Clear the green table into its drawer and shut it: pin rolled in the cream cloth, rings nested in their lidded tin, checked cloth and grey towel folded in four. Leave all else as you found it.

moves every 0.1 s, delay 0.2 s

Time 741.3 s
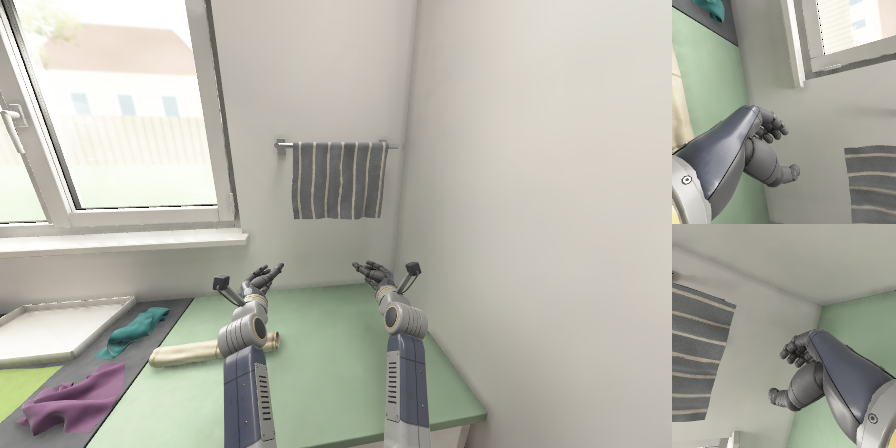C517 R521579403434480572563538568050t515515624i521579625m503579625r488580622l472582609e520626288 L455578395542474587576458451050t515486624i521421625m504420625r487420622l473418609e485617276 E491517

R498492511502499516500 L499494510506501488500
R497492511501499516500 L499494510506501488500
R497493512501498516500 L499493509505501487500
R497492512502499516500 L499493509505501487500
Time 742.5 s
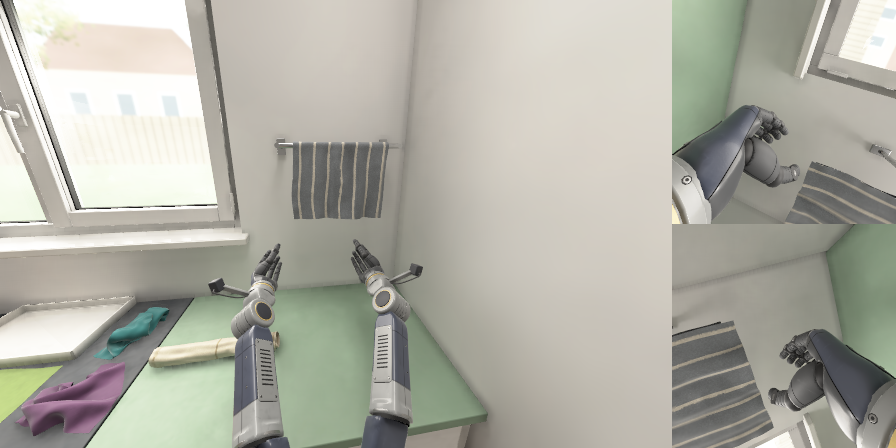C517 R519570415451445567532561573050t515515624i521579625m503579625r488580622l472582609e516618294 L454570406528445579552440439050t515486624i521421625m504420625r487420622l473418609e483611283 E491517

B500496500
B500483500
B500468500
B500457500
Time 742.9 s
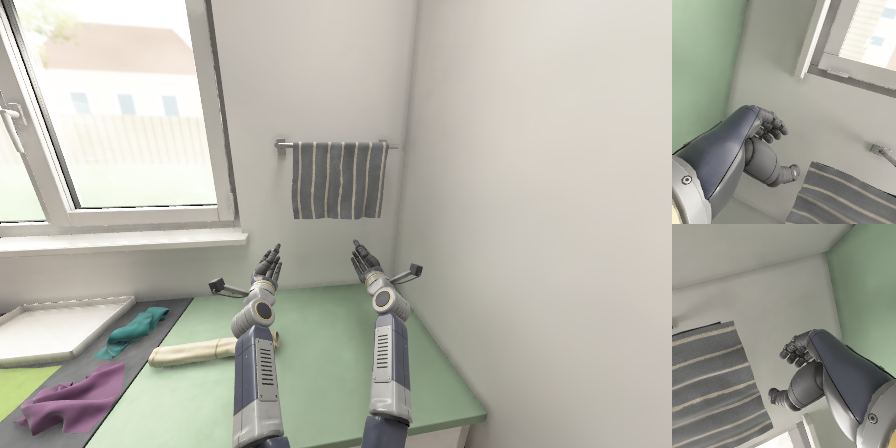C517 R520570415451445568532560573050t515515624i521579625m503579625r488580622l472582609e518618294 L454571406528445579552440439050t515486624i521421625m504420625r487420622l473418609e486611283 E491517

B500456500
B499463500
B499479500
R491497497
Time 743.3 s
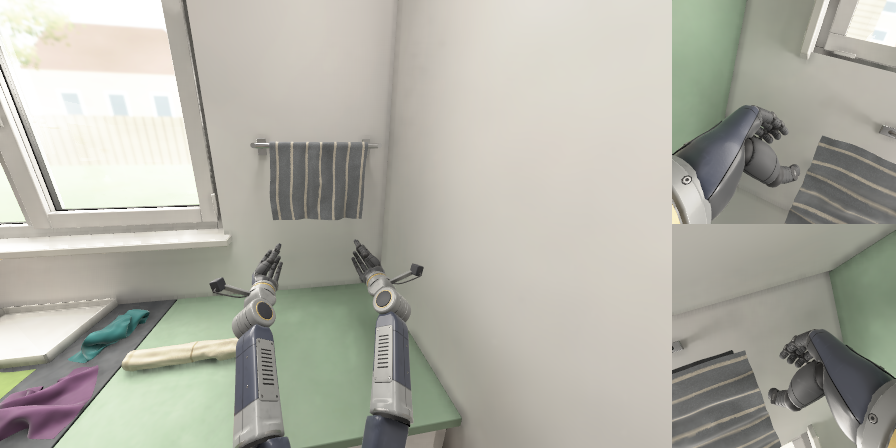C518 R519571415451445568532561573050t515515624i521579625m503579625r488580622l472582609e514618293 L453570406528445579552440439050t515486624i521421625m504420625r487420622l473418609e481611282 E491517

hold
hold
hold
hold
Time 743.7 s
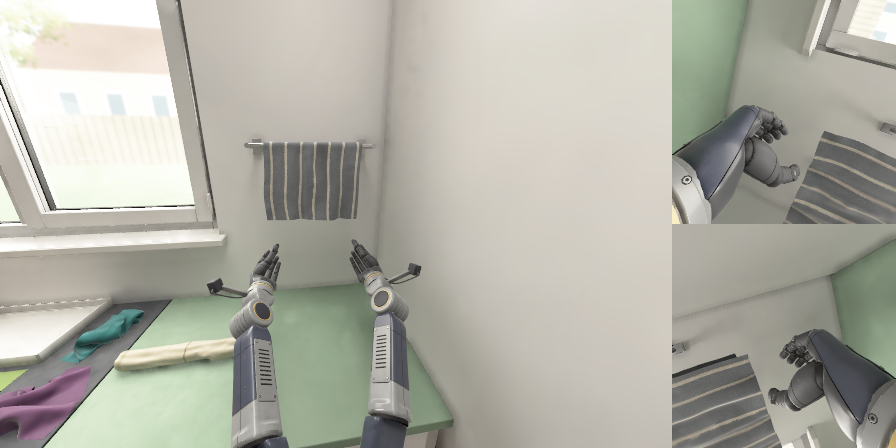C517 R519570415451445567532560573050t515515624i521579625m503579625r488580622l472582609e517618294 L453571406528445579552440439050t515486624i521421625m504420625r487420622l473418609e484611283 E491517

hold
hold
hold
hold
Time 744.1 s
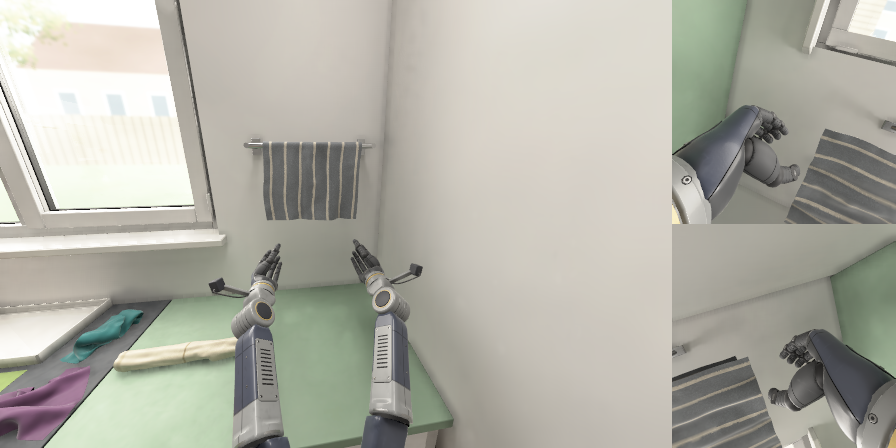C517 R519571415451445568532561573050t515515624i521579625m503579625r488580622l472582609e516618294 L454570406528445579552440439050t515486624i521421625m504420625r487420622l473418609e483611283 E491517

hold
R498495510 L498494509
R495491521 L496490520
R493490525 L494489526
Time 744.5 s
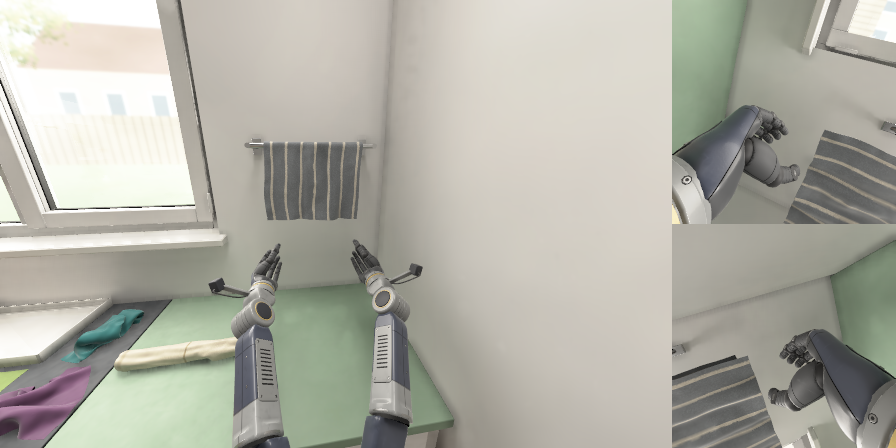C517 R519570417451445567532561573050t515515624i521579625m503579625r488580622l472582609e516616295 L453570408528445579552440439050t515486624i521421625m504420625r487420622l473418609e483609284 E491517

R492491524 L494489525
R493489524 L495488524
R494489523 L495487523
R495490520 L495488520
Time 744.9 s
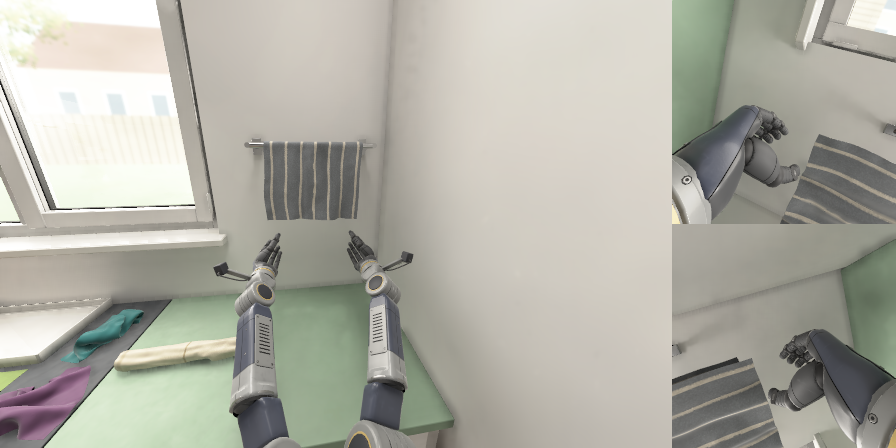C517 R516566427451445567532561573050t515515624i521579625m503579625r488580622l472582609e517610301 L452566418528445578552440439050t515486624i521421625m504420625r487420622l473418609e479603290 E491517

R496490516 L496489517
R498490512 L497491512
R498491508 L498491508
R498491505 L499491505
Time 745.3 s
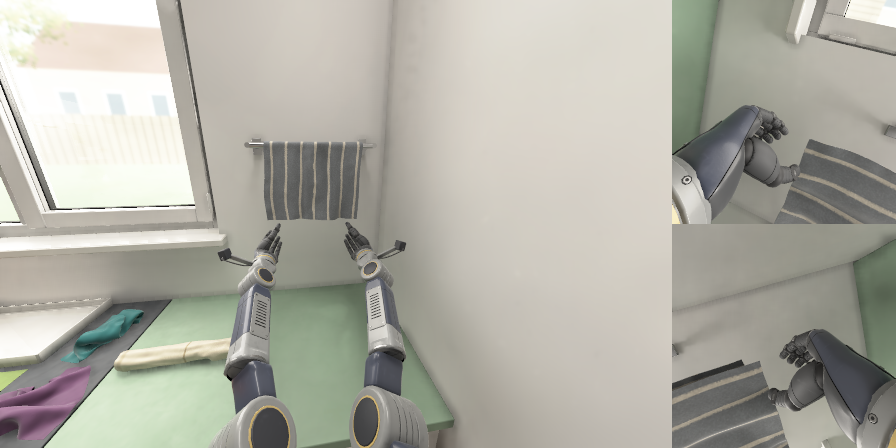C517 R514562436451445567532560573050t515515624i521579625m503579625r488580622l472582609e520600308 L450561427528445578552440439050t515486624i521421625m504420625r487420622l473418609e473593297 E491517

R499491504 L499490504
R500490502 L499490502
R500490500 L499490500
R500490499 L500491499
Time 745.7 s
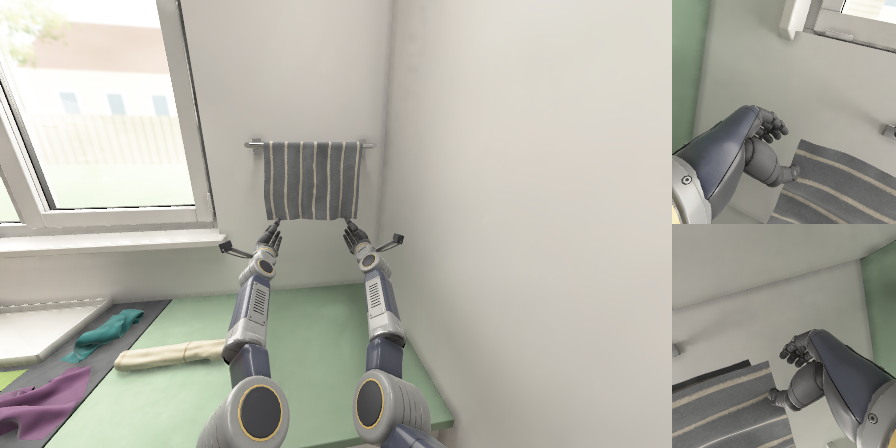C517 R514558439451445567532561573050t515515624i521579625m503579625r488580622l472582609e522594311 L449556430528445578552440439050t515486624i521421625m504420625r487420622l473418609e470585300 E491517

R500490498 L500490498
R500490498 L500490498
R499490498 L499490498500500499500
R499490498 L500490498
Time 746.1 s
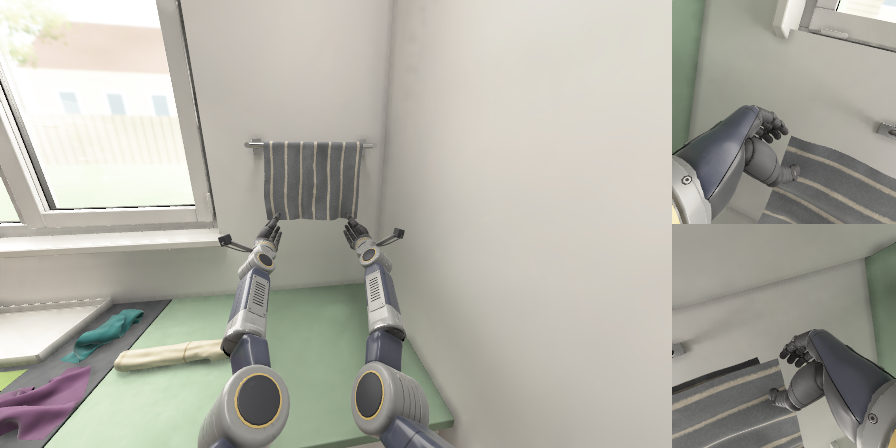C517 R514554439451445567532561573050t515515624i521579625m503579625r488580622l472582609e521591311 L449553430528445579552440439050t515486624i521421625m504420625r487420622l473418609e471581301 E491517

R500490498 L500492498
R500493498 L500494497
hold
hold
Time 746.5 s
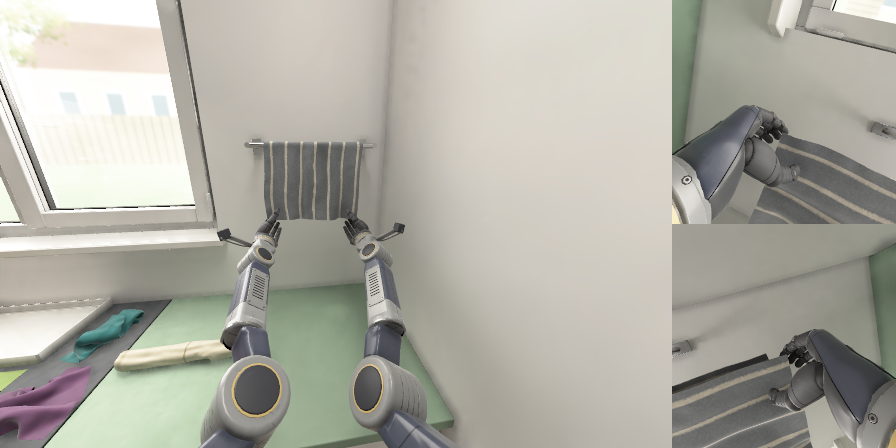C517 R514551439451445567532561573050t515515624i521579625m503579625r488580622l472582609e520589312 L449549430528445578552440439050t515486624i521421625m504420625r487420622l473418609e472578301 E491517

hold
hold
hold
R501499498 L499500498
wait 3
